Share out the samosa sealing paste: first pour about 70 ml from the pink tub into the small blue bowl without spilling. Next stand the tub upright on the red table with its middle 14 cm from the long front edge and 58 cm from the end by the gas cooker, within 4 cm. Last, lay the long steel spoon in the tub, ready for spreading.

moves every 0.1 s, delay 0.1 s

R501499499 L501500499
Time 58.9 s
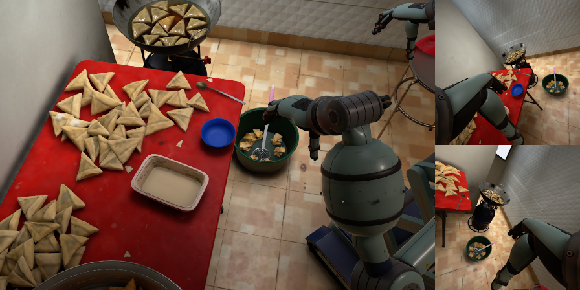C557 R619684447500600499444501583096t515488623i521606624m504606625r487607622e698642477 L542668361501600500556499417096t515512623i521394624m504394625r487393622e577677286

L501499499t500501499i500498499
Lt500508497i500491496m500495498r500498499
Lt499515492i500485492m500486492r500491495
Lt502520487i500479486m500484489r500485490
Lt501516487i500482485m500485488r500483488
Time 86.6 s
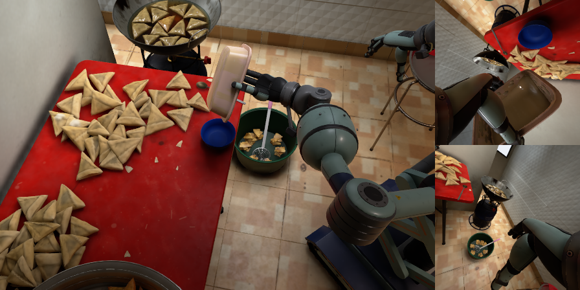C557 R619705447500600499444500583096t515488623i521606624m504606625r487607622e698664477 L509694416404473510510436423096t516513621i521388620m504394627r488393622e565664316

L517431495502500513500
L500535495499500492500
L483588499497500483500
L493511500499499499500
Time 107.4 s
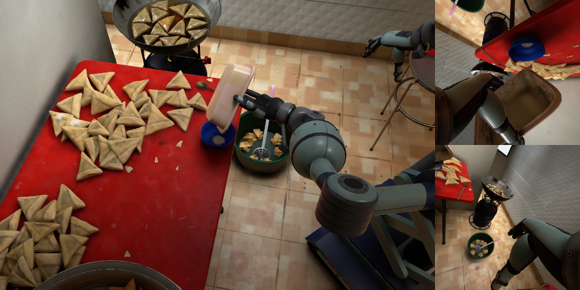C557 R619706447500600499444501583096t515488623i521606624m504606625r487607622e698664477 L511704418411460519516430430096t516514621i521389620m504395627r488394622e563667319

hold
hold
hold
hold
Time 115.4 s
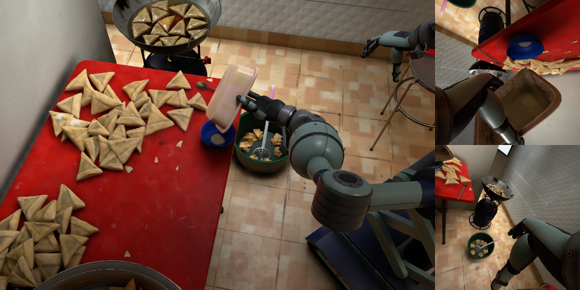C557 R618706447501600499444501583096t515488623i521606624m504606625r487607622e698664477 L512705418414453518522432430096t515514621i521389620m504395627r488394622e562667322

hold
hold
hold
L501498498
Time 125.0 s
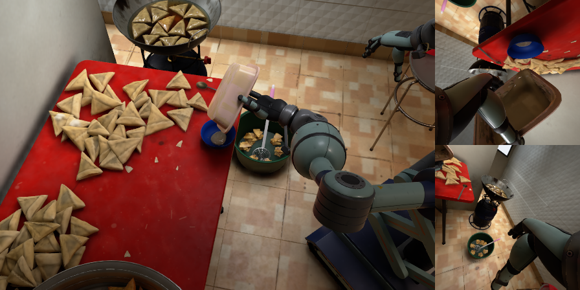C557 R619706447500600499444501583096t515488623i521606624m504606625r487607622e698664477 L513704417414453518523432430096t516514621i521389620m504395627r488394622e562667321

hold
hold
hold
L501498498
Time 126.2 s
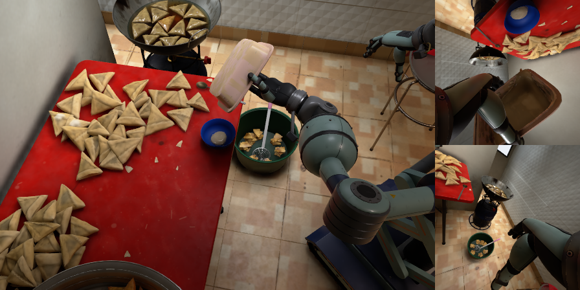C557 R619706447500600499444501583096t515488623i521606624m504606625r487607622e698664477 L516690418419444520527435429096t515514621i522389620m504395627r488394622e564666317

L515401496503500518500
L510452495502499509500
L494552498499500490500t497483503r500509502
L484595501497500482500
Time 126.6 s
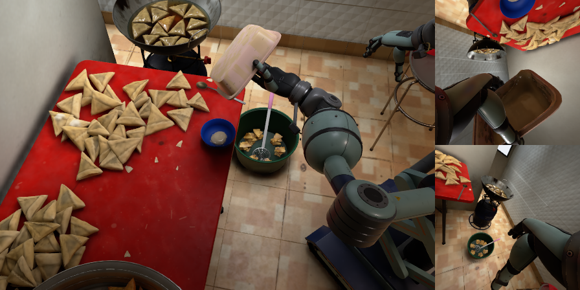C557 R620705447500600499444500583096t515488623i521606624m504606625r487607622e698664477 L519673417426436519534440428096t515514621i522389620m504395627r489394622e566662314

L495517499499500497500
L512420496502500515500
L515419494502500515500
L501513496500500497500
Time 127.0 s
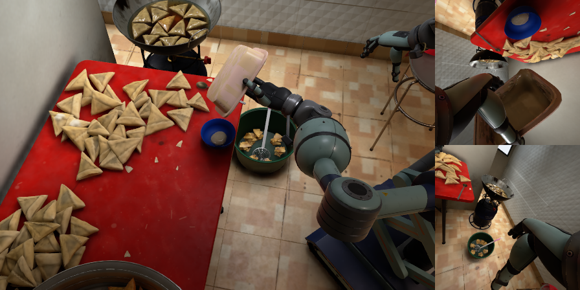C557 R618706447501600499444501583096t515488623i521606624m504606625r487607622e698664477 L516682418423440520531437428096t516514621i521389620m504395627r488394622e565664315

L485595501497500482500
L489555500498499490500
L507453497501500509500
L517400494503500518500e509480491
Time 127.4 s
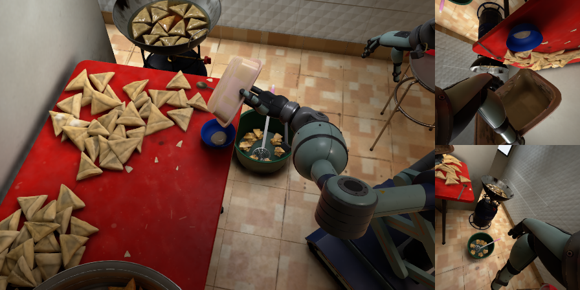C557 R618706448501600499444501583096t515488623i521606624m504606625r487607622e698664477 L514697418417448520525433430096t517514621i521389620m504395627r488394622e563667318

L507472494501500505500e500494506
L489570499498500487500
L485586502497500484500
L500495499500500501500
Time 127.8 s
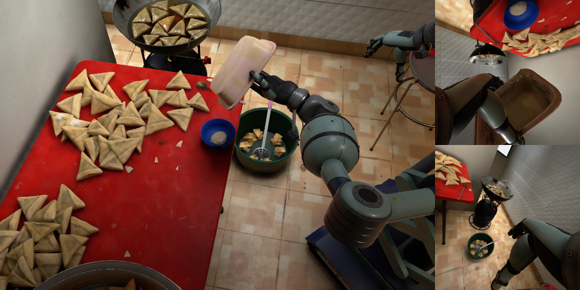C557 R619705447500600499444500583096t515488623i521606624m504606625r487607622e698664477 L516687417420443520528436428096t516514621i521389620m504395627r488394622e564666316

L515407495503500518500
L513435494502500512500
L496534497498500493500
L483599501496500481500
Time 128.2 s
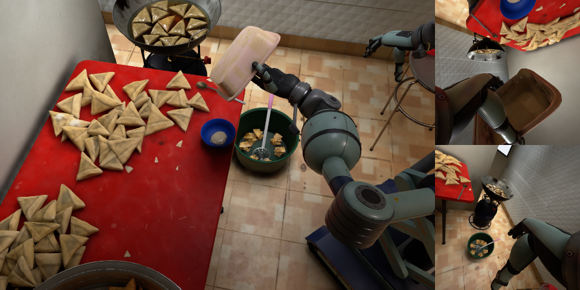C557 R620705446500600499444500583096t515488623i521606624m504606625r487607622e698664477 L519673417426435519534440427096t516514621i521389620m504395627r488394622e566663313

L493537500499499494500
L510436497502500513500
L517406494503500517500
L504492495500500500500
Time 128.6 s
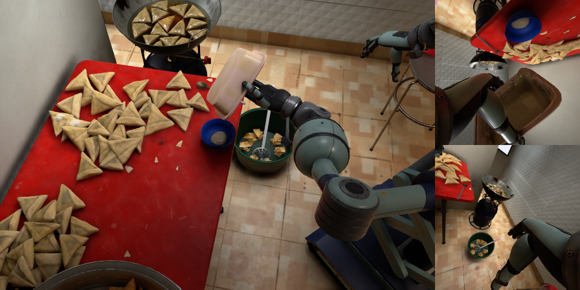C557 R618706447501600499444501583096t515488623i521606624m504606625r487607622e698664477 L516685418422441520530437429096t517514621i521389620m504395627r488394622e564665315

L487584500497500484500
L486572501
L503475498501500505500
L516400495503500518500t494483503i500511504
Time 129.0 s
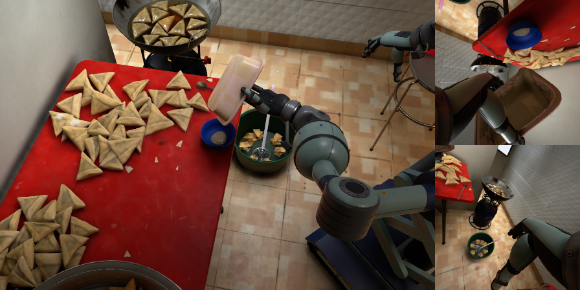C557 R618706447501600499444501583096t515488623i521606624m504606625r487607622e698664477 L514697418417448521525433430096t517514621i521389620m504395627r488394622e563667318

L510452494502500509500
L493553498499500490500
L484596501497499482500
L496516499499500497500
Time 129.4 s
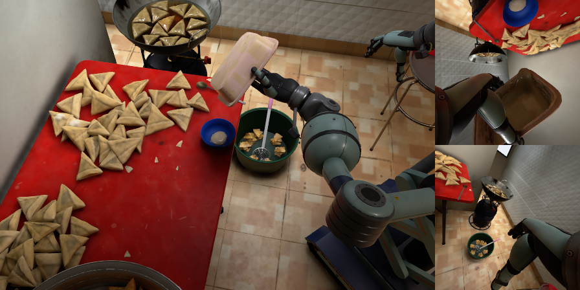C557 R620705447500600499444500583096t515488623i521606624m504606625r487607622e698664477 L517684417421441520529437428096t515514621i521389620m504395627r488394622e564665315

L513421496502500515500
L515419494502500515500
L500513496499500497500
L484594501497500482500
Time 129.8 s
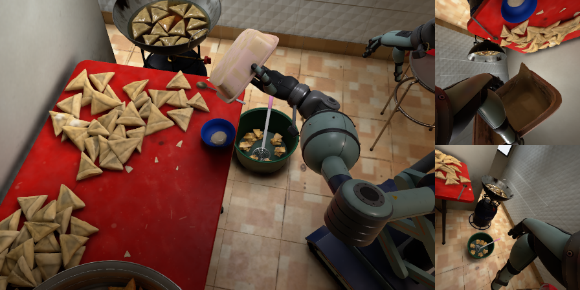C557 R620705447500600499444500583096t515488623i521606624m504606625r487607622e698664477 L519673417426436519534440428096t515514621i521389620m504395627r488394622e566662313

L489556500498499490500
L507454497501500509500t497482503
L517400494503500518500e510479491
L507472494501500505500
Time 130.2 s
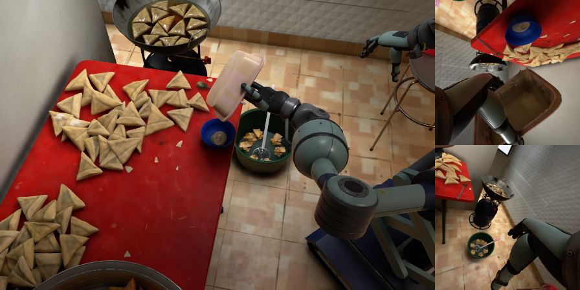C557 R618706448501600499444501583096t515488623i521606624m504606625r487607622e698664477 L515687418421443520529436429096t515514621i521389620m504395627r488394622e564665316

L490570500498500487500
L485585502497500484500
L500495499500500501500
L515407495503500518500
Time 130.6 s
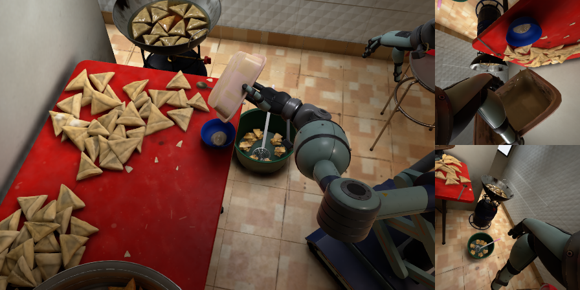C557 R618706447501600499444501583096t515488623i521606624m504606625r487607622e698664477 L514697418417448520525433430096t515514621i521389620m504395627r488394622e563667318

L513435493502500512500
L496535497499500493500
L483599501497500481500
L492536500499500493500
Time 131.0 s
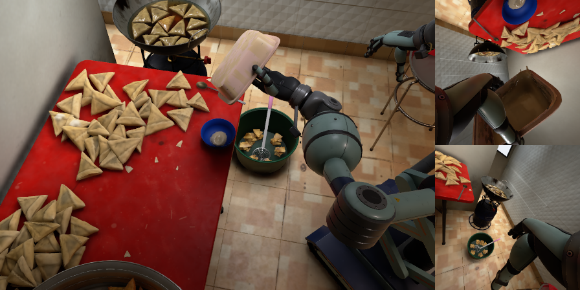C557 R620705446500600499444500583096t515488623i521606624m504606625r487607622e698664477 L518681417422440520530437428096t516514621i521389620m504395627r488394622e565665315

L510435497502500513500
L517407494503500517500
L504493495500499501500
L487584500497499484500
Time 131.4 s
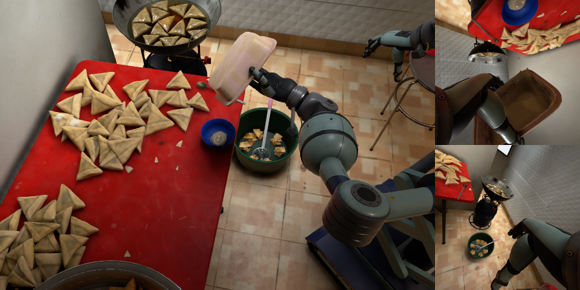C557 R619705447500600499444501583096t515488623i521606624m504606625r487607622e698664477 L518674417426436519533440428096t516513621i521389620m504395627r488394622e566663313

L487572501
L503474498501500505500
L516400495503501519500
L510452494501500509500
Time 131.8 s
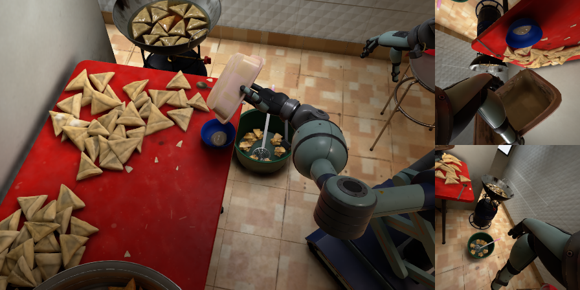C557 R618706448501600499444501583096t515488623i521606624m504606625r487607622e698664477 L515690418420444520528435429096t516513621i521389620m504395627r488394622e564666316

L493553498498500489500
L484596501497500482500
L496517499500500497500
L512421496502500515500
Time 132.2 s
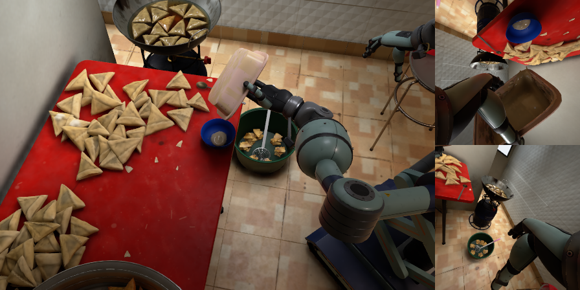C557 R618706447500600499444501583096t515488623i521606624m504606625r487607622e698664477 L514696418417448520525434429096t516513621i521389620m504395627r488394622e563667317

L515419494502500515500
L501513496500500497500
L484596501497500482500
L484592501497499483500
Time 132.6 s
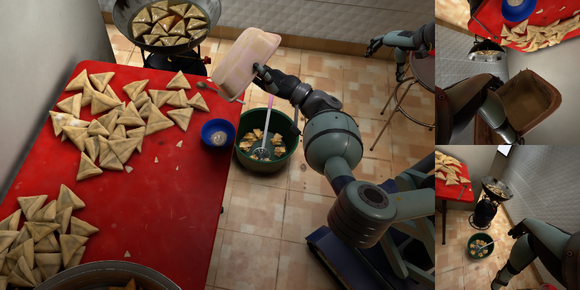C557 R620705446500600499444500583096t515488623i521606624m504606625r487607622e698664477 L518679417423439519531438428096t516513621i521389620m504395627r488394622e565664314

L495539498499500492500
L503502497
L503496496500500500500
hold
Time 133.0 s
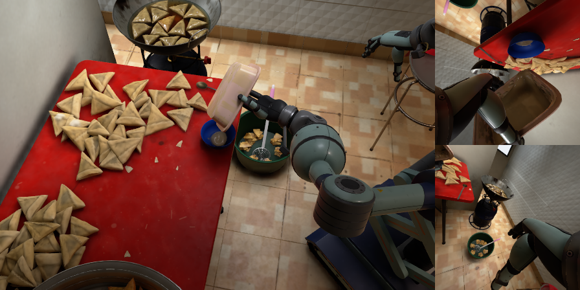C557 R619706447500600499444501583096t515488623i521606624m504606625r487607622e698664477 L514703418415452520521433429096t516513621i521389620m504395627r488394622e562668319

hold
hold
hold
hold
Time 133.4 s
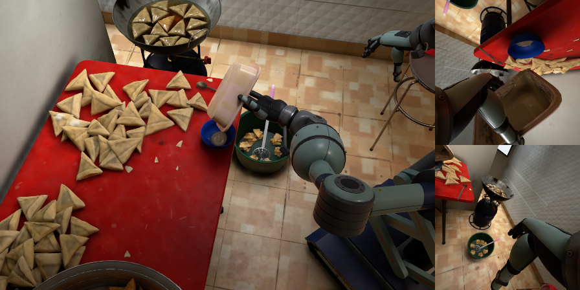C557 R619706447500600499444501583096t515488623i521606624m504606625r487607622e698664477 L514704418415452520521432430096t516513621i521389620m504395627r488394622e562668320

hold
hold
hold
hold
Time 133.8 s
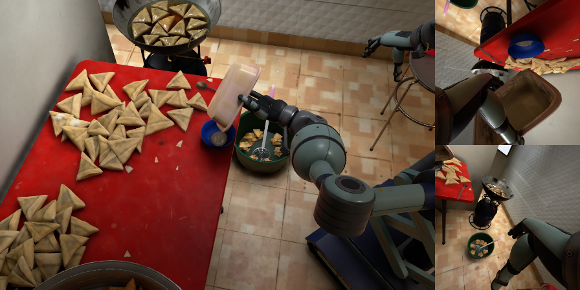C557 R619706447500600499444501583096t515488623i521606624m504606625r487607622e698664477 L514704418415452520521432430096t516513621i521389620m504395627r488394622e562668320

hold
hold
hold
hold
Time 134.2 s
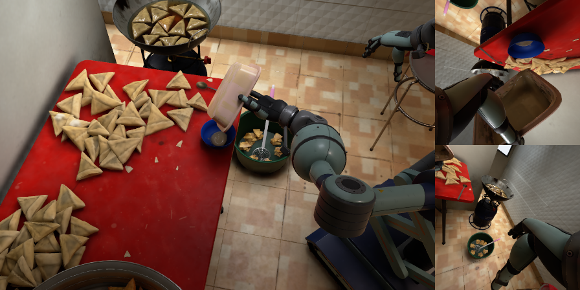C557 R619706447500600499444501583096t515488623i521606624m504606625r487607622e698664477 L514703418415452520521432430096t516513621i521389620m504395627r488394622e562668320

hold
hold
hold
hold
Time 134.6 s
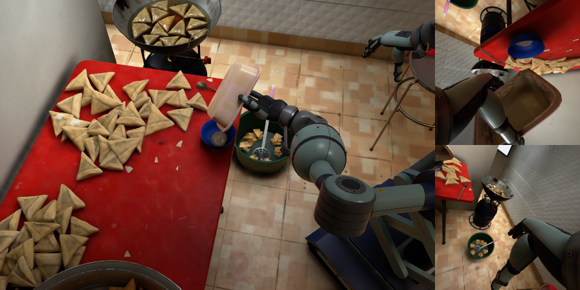C557 R619706447500600499444501583096t515488623i521606624m504606625r487607622e698664477 L514703418415452520521432430096t516513621i521389620m504395627r488394622e562668320

hold
hold
hold
L491497501494497491500t497480503i500512503r500509502
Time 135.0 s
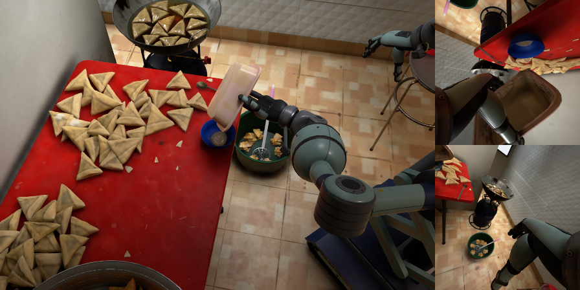C557 R619706447500600499444501583096t515488623i521606624m504606625r487607622e698664477 L514703418415452520521432430096t516513621i521389620m504395627r488394622e562668320

L483497505489495481500t497479503m500516500
L481494507489495477500
L482495504492497476500t497479503i500512504
L482495501495498477500
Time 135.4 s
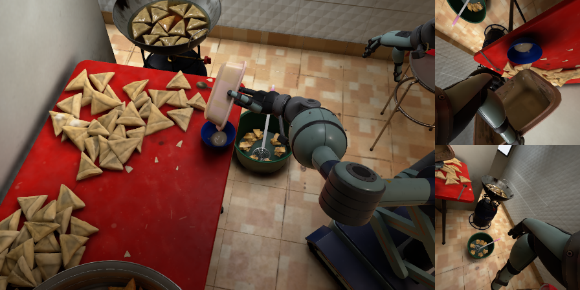C557 R619706447500600499444501583096t515488623i521606624m504606625r487607622e698664477 L508704420405474520508421439096t516513621i521390620m504395626r488394622e565659323

L487480499498499484500
L507426497502500508500
L523393495504500527500
L509471496501499507500
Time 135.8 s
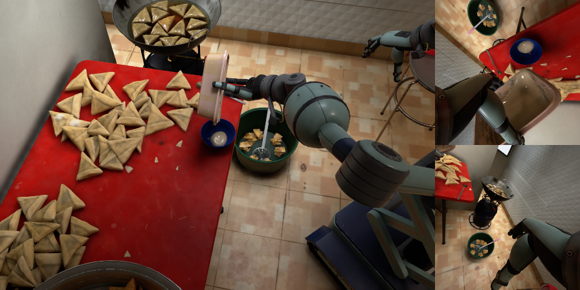C557 R618706447500600499444501583096t515488623i521606624m504606625r487607622e698664477 L503692421403490520496419442096t517512621i521389620m504395626r488394622e571646323

L484570500497499479500
L489537499499499491500
L514436496503500521500
L515453496503501513500t494479503m501516501
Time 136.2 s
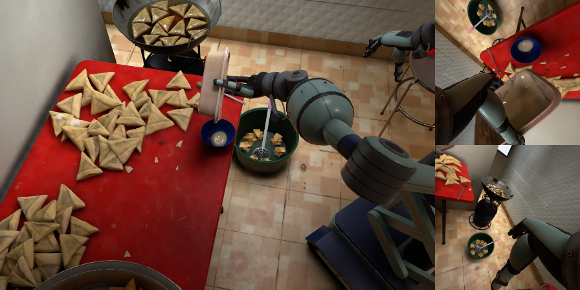C557 R618706447501600499444501583096t515488623i521606624m504606625r487607622e698664477 L502694421402492519495418442096t517513621i521389620m504395626r488394622e571645324

L492555498498500482500
L486553499497499485500
L507452499502500516500
L516443498503500517500e507489499
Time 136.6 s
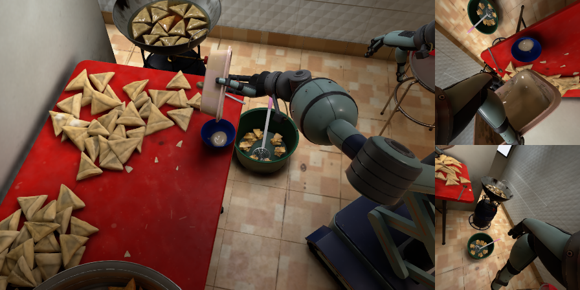C557 R619706447500600499444501583096t515488623i521606624m504606625r487607622e698664477 L503694420402493519495419442096t516513621i521389620m504395626r488394622e572645325

L498536497499500487500e487511523
L486562497497500482500e484515526
L501473498501500510500e503494505
L515436498503500519500
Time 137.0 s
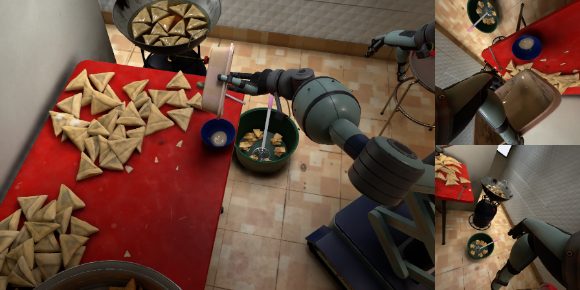C557 R619705446500600499444500583096t515488623i521606624m504606625r487607622e698664477 L503694420402493520494419442096t515513621i521390620m504395626r488394622e571645324

L503514498499500493500
L488565498497499480500
L497495497500499503500
L514433497503500521500
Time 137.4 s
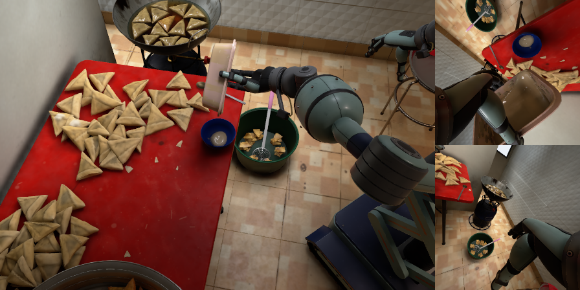C557 R620705447500600499444500583096t515488623i521606624m504606625r487607622e698664477 L504693420402493520495419442096t515513621i521390620m504395626r488394622e572644325

L507491498501500501500
L489566498497500479500e482517529
L493517497499500496500e493506514
L512432497503500522500e510486496
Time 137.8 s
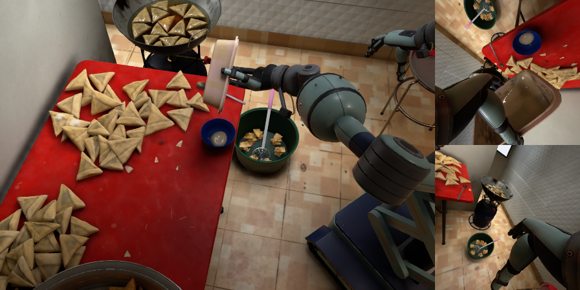C557 R620705447499600499444500583096t515488623i521606624m504606625r487607622e698664477 L505692420402492520495419442096t515513621i521390620m504395626r488394622e572644325

L511471498502500507500e502494508
L492562499497500479500e485513530
L490536498498499490500
L509439497503500520500
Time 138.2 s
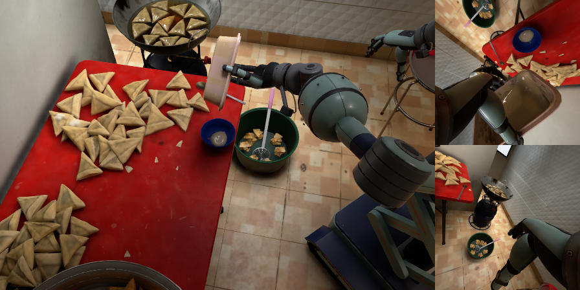C557 R621705447499600499444500583096t515488623i521606624m504606625r487607622e698664477 L505690420402491520496419442096t515513621i521390620m504395626r488394622e572644324

L513455498503500512500
L494553498498500482500t497479504r500510503
L488550498497500486500
L506453497502500517500
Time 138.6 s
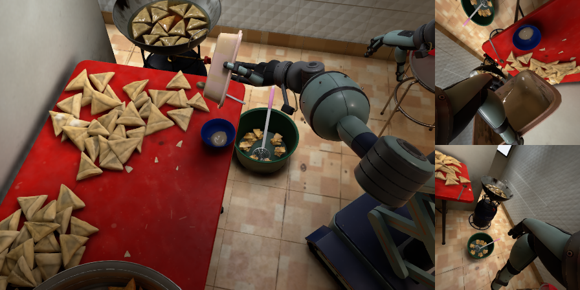C557 R621705447499600499444500583096t515488623i521606624m504606625r487607622e698664477 L506688421403489520497419441096t515513621i521390620m504395626r488394622e572643324

L514443497503500516500t497479503i500511503r500509502e507490499
L498537498499500486500e488510523
L487561498497499482500e484514527
L502474497501499510500e503494506
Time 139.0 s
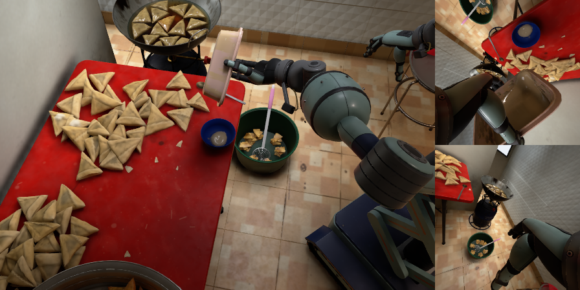C557 R620705447499600499444500583096t515488623i521606624m504606625r487607622e698664477 L506685421403487520499419441096t516513621i521390620m504395626r487394622e573643323

L515436498503500519500
L503515498499500494500
L487565498497500480500
L496496497500500503500
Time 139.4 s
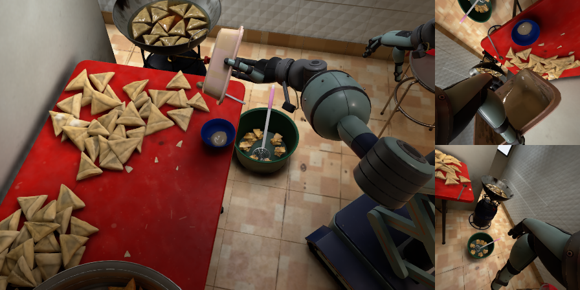C557 R620705447500600499444500583096t515488623i521606624m504606625r487607622e698664477 L507683421403483520502419441096t517512621i521389620m504394626r487394622e573642323

L513433497503500521500t494480503i501512504m500517501r501510503
L507492498501500500500
L490566499497500479500
L494517498499499496500e493505514
